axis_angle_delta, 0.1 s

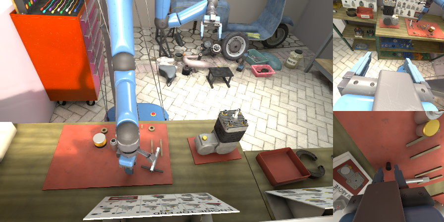R 372 -633 58, 0 -1 -100, -25 97 -1, 32. L 408 189 278, 33 -77 -54, -92 -39 0, 94. Base. Camera 612 -946 803, -24 65 -72, 90 43 8

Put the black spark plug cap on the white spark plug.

right position: 0.0 -0.1 -1.3; rotation: -0.72 -0.68 -0.12 0.1
base: 0.0 0.0 0.0
